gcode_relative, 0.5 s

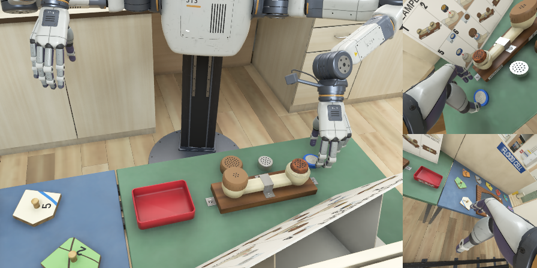R 486 -332 224, 0 0 -100, 100 0 0, 96, tips 15 -12 123, 21 106 124, 4 106 125, -13 107 122, -28 104 102. L 550 300 52, 0 0 -100, -100 -6 0, 63, tips 16 -5 124, 24 -83 125, 6 -83 126, -10 -40 64, -22 -40 57. Camera 1240 -24 701, -75 2 -66, -1 100 5

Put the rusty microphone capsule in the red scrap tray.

T1 G91 G1 X0.0 Y-0.1 Z0.0
T2 G91 G1 X40.4 Y-39.0 Z44.4 A0.1 B0.0 C-0.9 S58.0
T2 M100 (thumb) -0.4 -1.0 0.0
T2 M100 (index) -1.0 0.3 0.0
T2 M100 (ring) 0.1 0.0 2.5
T2 M100 (little) 1.0 0.5 1.5
